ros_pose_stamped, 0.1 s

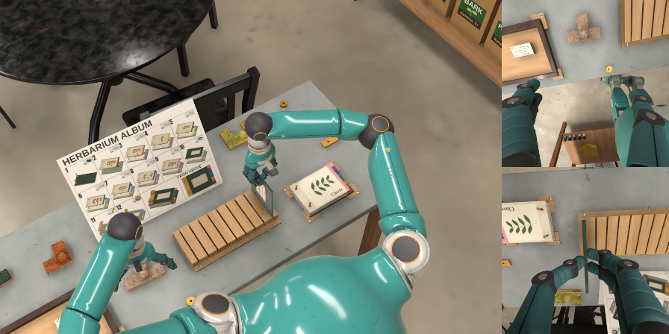R 481 -14 180, -1 -1 -100, -25 97 -1, 0, tips 0 -8 145, 12 9 146, -12 8 147. L 271 365 243, -1 1 -100, 0 -100 -1, 126, tips 0 75 145, 12 -74 147, -12 -74 147. Base. Camera -402 269 1620, 53 -15 -83, -32 -95 -3
right_pose: {position: {x: 0.4812, y: -0.0139, z: 0.1798}, orientation: {x: 0.124, y: -0.992, z: 0.004, w: 0.004}}
right_gripper: {position: 0.0000}
right_thumb: {thumb_x: 0.0000, thumb_y: -0.0079, thumb_z: 0.1451}
right_index: {index_x: 0.0115, index_y: 0.0085, index_z: 0.1464}
right_middle: {middle_x: -0.0115, middle_y: 0.0083, middle_z: 0.1465}
left_pose: {position: {x: 0.2709, y: 0.3646, z: 0.2433}, orientation: {x: -1.000, y: 0.001, z: 0.003, w: 0.006}}
left_gripper: {position: 0.1261}
left_thumb: {thumb_x: 0.0000, thumb_y: 0.0751, thumb_z: 0.1454}
left_index: {index_x: 0.0115, index_y: -0.0741, index_z: 0.1465}
left_middle: {middle_x: -0.0115, middle_y: -0.0741, middle_z: 0.1465}
base: {forward: 0.0000, left: 0.0000, turn_left: 0.000}

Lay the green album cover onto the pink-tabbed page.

right_pose: {position: {x: 0.4830, y: -0.0220, z: 0.2105}, orientation: {x: 0.124, y: -0.992, z: -0.017, w: 0.007}}
right_thumb: {thumb_x: 0.0000, thumb_y: 0.0117, thumb_z: 0.1340}
right_index: {index_x: 0.0115, index_y: -0.0066, index_z: 0.1388}
right_middle: {middle_x: -0.0115, middle_y: -0.0080, middle_z: 0.1391}
left_pose: {position: {x: 0.2709, y: 0.3646, z: 0.2432}, orientation: {x: -1.000, y: 0.001, z: 0.003, w: 0.006}}
base: {forward: 0.0000, left: 0.0001, turn_left: 0.000}
